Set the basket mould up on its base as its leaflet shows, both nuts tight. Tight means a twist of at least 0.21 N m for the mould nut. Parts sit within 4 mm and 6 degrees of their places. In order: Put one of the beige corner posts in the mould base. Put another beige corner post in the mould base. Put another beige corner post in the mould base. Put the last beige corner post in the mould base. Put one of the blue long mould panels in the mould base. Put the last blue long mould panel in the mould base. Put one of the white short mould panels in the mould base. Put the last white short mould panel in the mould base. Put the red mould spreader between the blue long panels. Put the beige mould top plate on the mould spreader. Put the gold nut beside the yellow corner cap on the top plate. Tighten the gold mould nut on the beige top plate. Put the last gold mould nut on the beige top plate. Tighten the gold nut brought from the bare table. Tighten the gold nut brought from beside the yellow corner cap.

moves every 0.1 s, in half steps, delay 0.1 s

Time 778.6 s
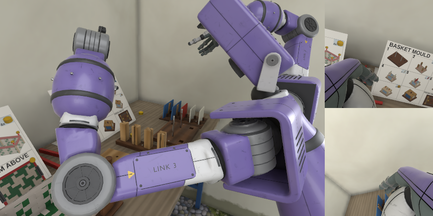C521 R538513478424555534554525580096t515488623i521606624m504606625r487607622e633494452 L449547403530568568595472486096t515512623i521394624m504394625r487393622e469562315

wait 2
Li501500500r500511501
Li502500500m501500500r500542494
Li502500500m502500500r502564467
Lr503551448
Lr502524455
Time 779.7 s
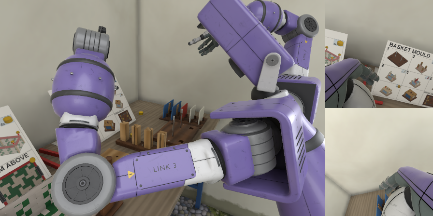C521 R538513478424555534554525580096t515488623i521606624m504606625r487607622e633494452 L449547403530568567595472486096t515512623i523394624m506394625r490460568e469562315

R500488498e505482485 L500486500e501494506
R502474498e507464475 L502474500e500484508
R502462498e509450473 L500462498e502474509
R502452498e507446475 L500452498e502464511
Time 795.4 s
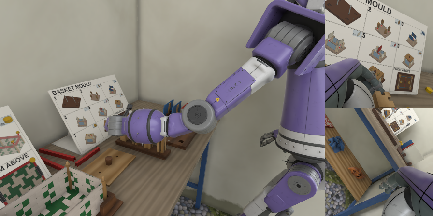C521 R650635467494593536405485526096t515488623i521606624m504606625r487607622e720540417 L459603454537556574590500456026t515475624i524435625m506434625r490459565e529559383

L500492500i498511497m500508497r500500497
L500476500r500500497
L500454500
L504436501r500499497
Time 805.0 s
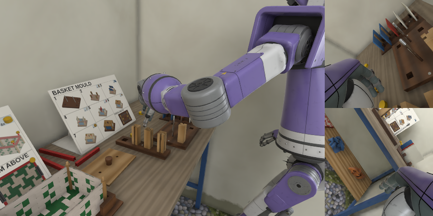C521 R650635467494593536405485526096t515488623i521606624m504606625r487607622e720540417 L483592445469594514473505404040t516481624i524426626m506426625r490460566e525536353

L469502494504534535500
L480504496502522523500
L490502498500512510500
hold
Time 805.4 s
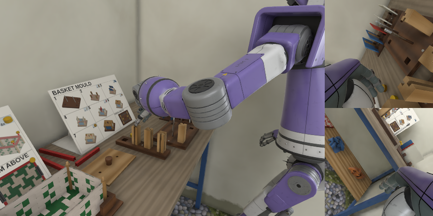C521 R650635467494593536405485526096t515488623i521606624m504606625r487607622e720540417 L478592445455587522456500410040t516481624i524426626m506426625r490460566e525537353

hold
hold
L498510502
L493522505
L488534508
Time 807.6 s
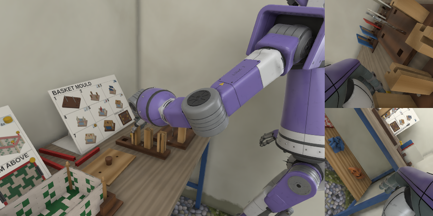C521 R650635467494593536405485526096t515488623i521606624m504606625r487607622e720540417 L474602447455587522455500411026t515476625i524435626m506435626r490460566e526545359

L500498500m500507497
L500484500t502482495i498510497m500508497r500500497
L500466500i498510497r500500497
L502446502
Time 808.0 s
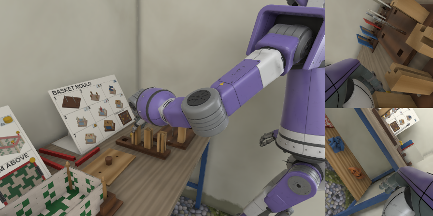C521 R650635467494593536405485526096t515488623i521606624m504606625r487607622e720540417 L475600447455587522455500411024t515474624i524435626m506435625r490460562e526543358

L507428505r500499497
L517406509
L528390515
L544390526r500499497
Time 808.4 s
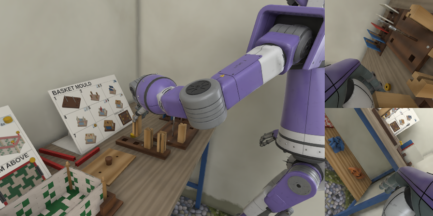C521 R650635467494593536405485526096t515488623i521606624m504606625r487607622e720540417 L476587448455587522455500411024t515474624i524435626m506435625r490459559e523537355

L564396538
L584430550
L601462559
L612484566
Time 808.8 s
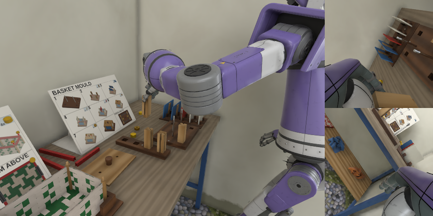C521 R650635467494593536405485526096t515488623i521606624m504606625r487607622e720540417 L488567455455587522455499411024t515474624i524435626m506435625r490458556e520529355

L613494568
L615500568502500498500
L615500568
L614502566
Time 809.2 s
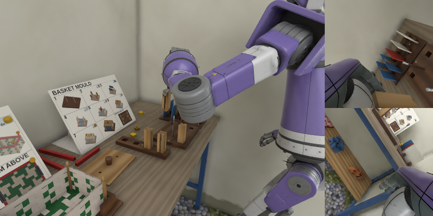C521 R650635467495593536405485526096t515488623i521606624m504606625r487607622e720540417 L511565469455587522455500411024t515474624i524435626m506435625r490458556e520540366

L610508565
L604534562
L590562553
L570592539
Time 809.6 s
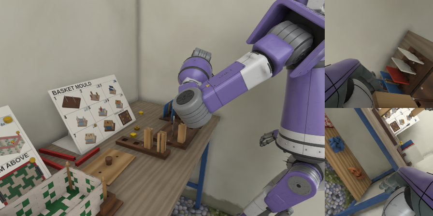C521 R650635467495593536405485526096t515488623i521606624m504606625r487607622e720540417 L534568483455587523455500410024t515474624i524435626m506435625r490458556e524553386

L548606525
L530604516
L517584509
L506562503
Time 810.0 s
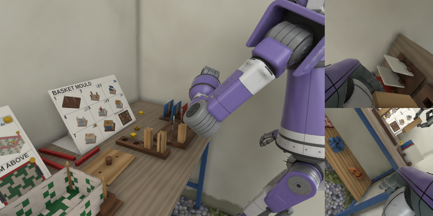C521 R650635467494593536405485526096t515488623i521606624m504606625r487607622e720540417 L545590489456587522456500410024t515474624i524435626m506435625r490458556e535565389

L502546500
L500524500
L500508500
hold
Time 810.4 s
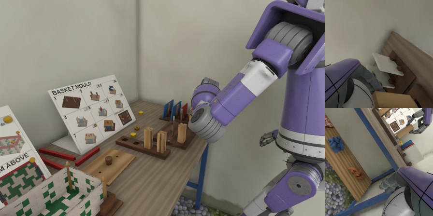C521 R650635467494593536405485526096t515488623i521606624m504606625r487607622e720540417 L546598490456587523455501411024t515474624i524435626m506435625r490458556e537566387

hold
L500500500500498500500
L500500498502496500500
L500504498502496498500
L500508500
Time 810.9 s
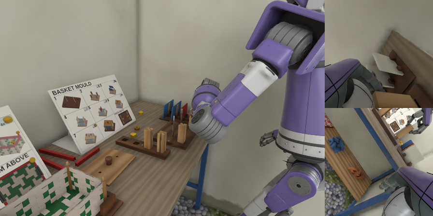C521 R650635467494593536405485526096t515488623i521606624m504606625r487607622e720540417 L546598489456587523457502410024t515474624i524435626m506435625r490458556e538567387

L498510500500498500500
L500510500
L502512500
L502514500
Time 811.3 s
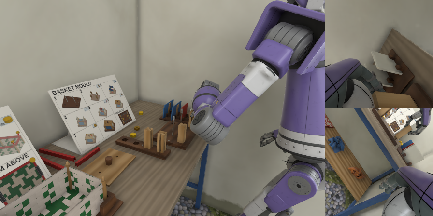C521 R650635467494593536405485526096t515488623i521606624m504606625r487607622e720540417 L546600490455587522458502409024t515474624i524435626m506435625r490458556e539567386

L500512500
L498512500
L500508500
hold
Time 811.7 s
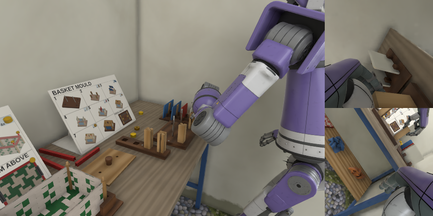C521 R650635467494593536405485526096t515488623i521606624m504606625r487607622e720540417 L546603490455587522458502409024t514474624i524435626m506434625r490458556e539568386

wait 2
Lt502488497i499506498m499505498r500499500
L500498500t500497500i500502500m500501500r500499500
Lt500501500i500499500m500499500r500501500
Lt500501500i500499500m500499500r500501500
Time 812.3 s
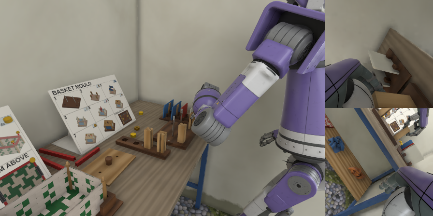C521 R650635467494593536405485526096t515488623i521606624m504606625r487607622e720540417 L546602490455587522458501409026t514475624i524435626m506434625r490457556e539568386

Lt500502500i500498500m500498500
Lt500502500i500497500m500497500
Lt500506500i500492500m500494500r500501502
Lt501504500i500494500r500501505
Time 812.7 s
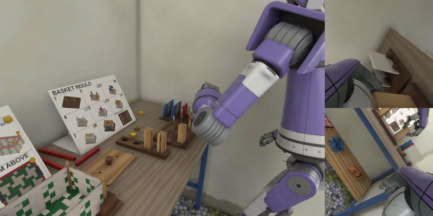C521 R650635467494593536405485526096t515488623i521606624m504606625r487607622e720540417 L546602490455587522458502409033t514478624i524430626m506430625r490458556e539568386

Lt501502500r500501505
L500498500r500501506
L502484498r500501505
L505468495r500500504
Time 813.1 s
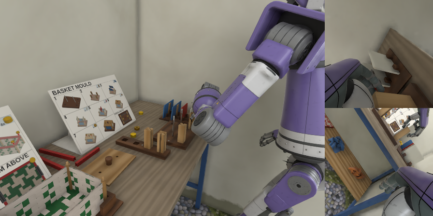C521 R650635467494593536405485526096t515488623i521606624m504606625r487607622e720540417 L546601489455587522458502409039t515480624i524427626m506427625r490460564e539568386

L508450491498498498500
L503440486500492492500r500500501
L478440474498478477500
L449452458497466463500
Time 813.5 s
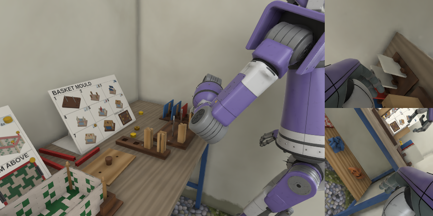C521 R650635467494593536405484526096t515488623i521606624m504606625r487607622e720540417 L546590486460590519465504407039t515480624i524427626m506427625r490460566e537566386

L428472448496456455500
L420486440497452451500e489480441
L418496436497450449500
L417498434497450449500
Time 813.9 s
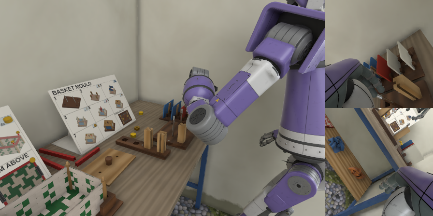C521 R650635467494593536405485526096t515488623i521606624m504606625r487607622e720540417 L533587476485598510494509401039t515480624i524427626m506427625r490460566e534562378

L413500433499450449500
L413502433505452450500
L414502429513452454500e521482433
L414504427519450455500e532492435
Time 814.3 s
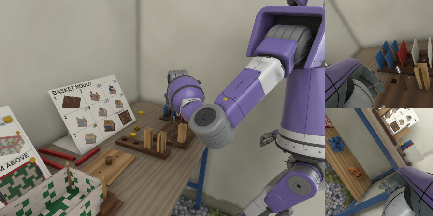C521 R650635467494593536405485526096t515488623i521606624m504606625r487607622e720540417 L517586462518598512531506405039t515480624i524427626m506427625r490460566e533557364

L414504425525450456500e544500441
L418506426528452458500e549510454
L420508428531452463500
L424520429531450463500
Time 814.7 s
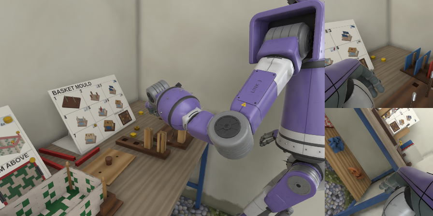C521 R650635467494593536405484526096t515488623i521606624m504606625r487607622e720540417 L499587446538581543567508426039t515480624i524427626m506427625r490460566e544558351

L429532432531452463500
L442542442527456466500
L460540462521468475500
L474528477513478484500
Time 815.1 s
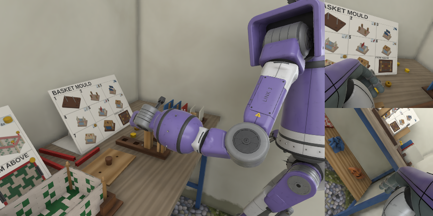C521 R650635467494593536405485526096t515488623i521606624m504606625r487607622e720540417 L487592435538563568586502449039t515480624i524427626m506427625r490460566e552562351

L488514490505490493500
hold
L500500500500500500500
hold
L502502502
L505510507
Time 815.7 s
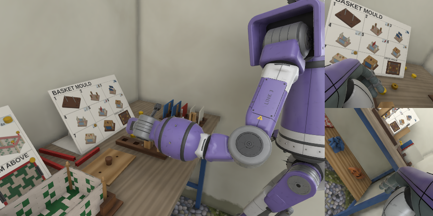C521 R650635467494593536405485526096t515488623i521606624m504606625r487607622e720540417 L485595433537558573589500455039t515480624i524427626m506427625r490460566e554565352

L506518513
L509526518
L510530522500498500500
L510528520
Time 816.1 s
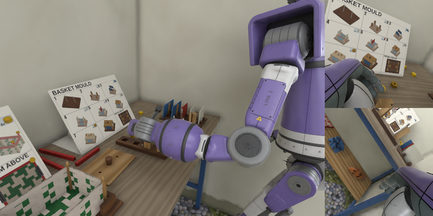C521 R650635467494593536405485526096t515488623i521606624m504606625r487607622e720540417 L486599436537558573589500455039t515480624i524427626m506427625r490460566e555567355

L509522516
L504514509
hold
hold
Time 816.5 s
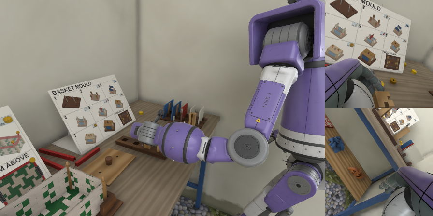C521 R650635467494593536405485526096t515488623i521606624m504606625r487607622e720540417 L488603439536558573590500456039t515480624i524427626m506427625r490460566e556568357

hold
Lt500495500i500507500m500505500
hold
Lt500495500i500507500m500505500
Lt500496500i500507500m500505500
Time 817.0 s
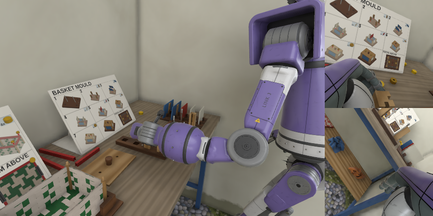C521 R650635467494593536405485526096t515488623i521606624m504606625r487607622e720540417 L488603439536558573590500456029t515476624i524433626m506431625r490460566e556568357

Lt500499500i500505499m500505500
Lt500501500i500502499m500505500
Lt500496499i499505499m500501499
Lt501487498i499507499m500502499r500500499
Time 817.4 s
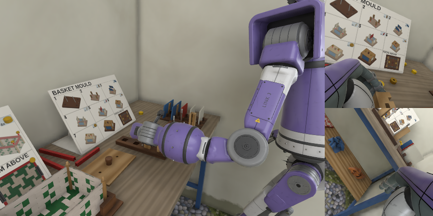C521 R650635467494593536405485526096t515488623i521606624m504606625r487607622e720540417 L488603439536558573590500456027t515478625i524436626m506435626r490460566e556568357

Lt502481496i499509498m500505498r500500497
Lt502480495i498510497m500507497
L500492500t502480495i498512497m500509497r500500497
L500480500i498512496r500500497
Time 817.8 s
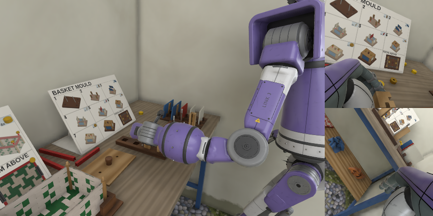C521 R650635467494593536405485526096t515488623i521606624m504606625r487607622e720540417 L488603439536558573590500456024t515475625i524436626m507435625r490460563e556568356

L503464505
L508452512m499508497r500500497
L520454534
L534470567r500499497
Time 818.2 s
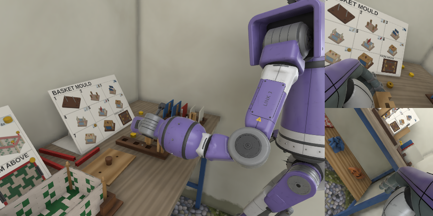C521 R650635467494593536405485526096t515488623i521606624m504606625r487607622e720540417 L489595440536558573590500456024t515475625i524437626m506436625r490460560e555567354

L548484592
L554488602
L549496588r500499499
L535514563
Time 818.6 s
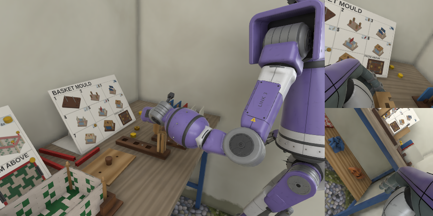C521 R650635467495593536405485526096t515488623i521606624m504606625r487607622e720540417 L498592459536558573590500456024t515475625i524437626m506436625r490459557e555569359

L520528536
L508534514i498511497r500499499
L502528502500502500500
hold
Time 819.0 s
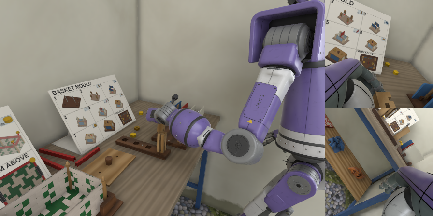C521 R650635467494593536405485526096t515488623i521606624m504606625r487607622e720540417 L502597466536558573590500456024t515475625i524436626m506436625r490458556e557572364

hold
hold
hold
L498502500500498498500
L496502499499498496500
